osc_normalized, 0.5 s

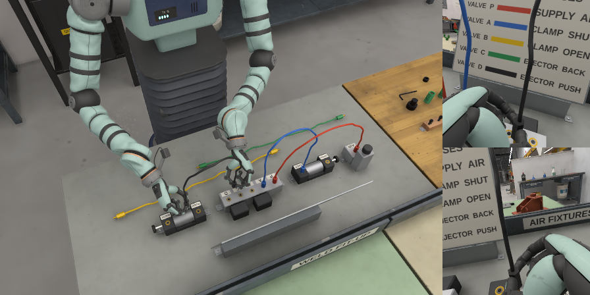R 570 -157 79, 30 73 -61, 91 -41 -4, 3, tips 14 27 90, 15 48 92, 6 38 53. L 563 -13 79, 44 -65 -62, -81 -59 4, 4, tips 15 -27 90, 15 -48 91, 6 -38 53. Base. Camera 1047 -221 969, -57 20 -80, 37 93 -2

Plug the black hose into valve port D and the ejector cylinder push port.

[0.088, 0.167, -0.057, 0.000, 0.000, 0.000, 1.00, 0.000, 0.000, 0.000, 0.000, 0.000, 0.000, 0.000, 0.000, 0.000, 0.123, -0.149, -0.068, 0.000, 0.000, 0.000, 1.00, 0.004, -0.012, -0.004, 0.001, 0.007, 0.000, 0.000, 0.000, 0.000, 0.000, 0.000, 0.000]
